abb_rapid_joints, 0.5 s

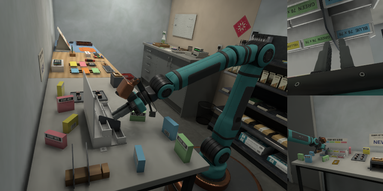R joints -4 -12 123 -16 12 18, 695 36 88, 83 1 -55, 0 100 1, 16. Base. Camera 832 675 453, -34 -86 -38, -94 32 11
MoveAbsJ [-4.5,-12.0,123.5,-16.1,12.4,18.4], vmax, fine, tool0;
g_MoveTo 15.9;
Set_base [0.0,0.0,0.0];

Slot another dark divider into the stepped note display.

MoveAbsJ [-14.7,-8.2,118.0,-57.3,31.9,72.8], vmax, fine, tool0;
